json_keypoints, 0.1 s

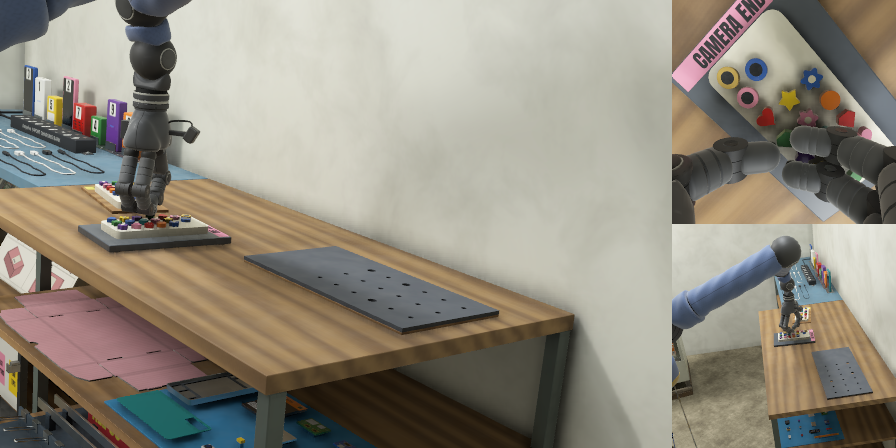R 699 -523 41, 1 0 -100, -92 39 -1, 4, tips 0 -15 158, 15 14 160, -15 10 160. Base. Camera -1001 -502 429, 95 -20 -22, -18 -98 9
{"arm": {"points": [698.2, -522.8, 161.2, 710.0, -527.5, 41.3, 687.9, -518.2, 41.1], "thumb": [0.0, -14.7, 158.4], "index": [15.2, 13.9, 160.4], "middle": [-15.2, 9.7, 159.7]}, "base": [0.0, 0.0, 0.000]}

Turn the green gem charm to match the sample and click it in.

{"arm": {"points": [698.1, -522.9, 159.4, 708.7, -527.1, 39.5, 689.1, -518.8, 39.4], "thumb": [0.0, -13.1, 157.6], "index": [15.2, 11.8, 159.3], "middle": [-15.2, 9.6, 159.8]}}
